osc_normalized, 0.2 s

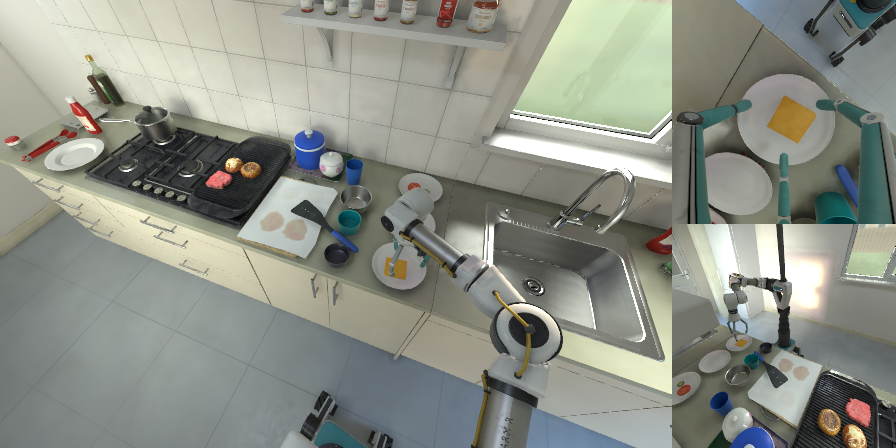R 651 85 976, 2 -9 -100, -29 95 -9, 111, tips 0 -62 200, 53 31 200, -53 31 200. Base. Camera 113 35 1815, 53 32 -79, 51 -86 0

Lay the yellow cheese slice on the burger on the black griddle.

[0.031, -0.009, -0.040, 0.000, 0.000, 0.000, -0.27, 0.000, 0.000, 0.000, 0.000, 0.000, 0.000, 0.000, 0.000, 0.000, 0.000, 0.000, 0.000]
